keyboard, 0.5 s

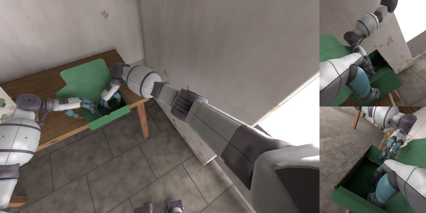R -304 720 518, -1 100 -1, -86 -1 -52, 34, tips 21 31 153, 29 85 154, 5 86 155. L -434 672 424, 23 96 14, -82 26 -50, 47, tips 22 -25 153, 30 -91 155, 5 -92 155. Base. Camera 744, 0 82 57, 100 0 0

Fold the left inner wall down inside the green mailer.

L> a3 f17 s1 k4 j6 x6 thumb 0 -4 0 index 0 3 0
